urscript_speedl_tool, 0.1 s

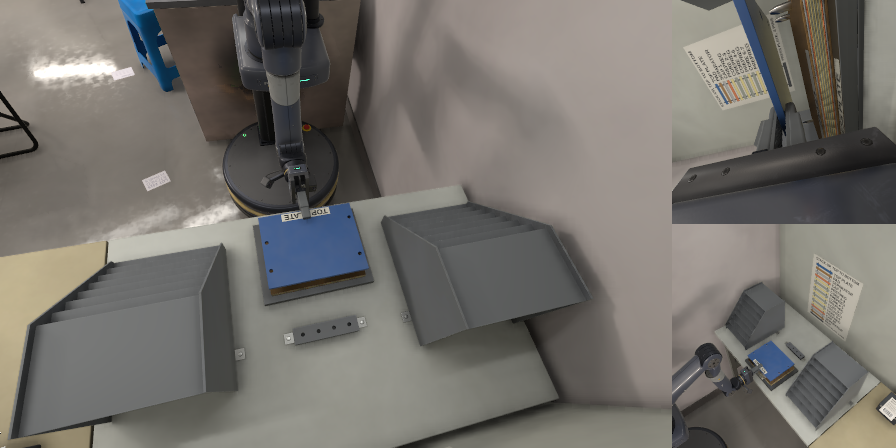R -15 725 385, 24 -2 -97, 0 100 -2, 8. Base. Camera 798, 7 89 45, 100 -8 0

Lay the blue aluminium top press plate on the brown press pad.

speedl(in_tool([-0.009, 0.014, 0.000, -0.06, 0.01, -0.06]), a=5)
rq_move(255)
set_base([0.000, 0.000, 0.00])
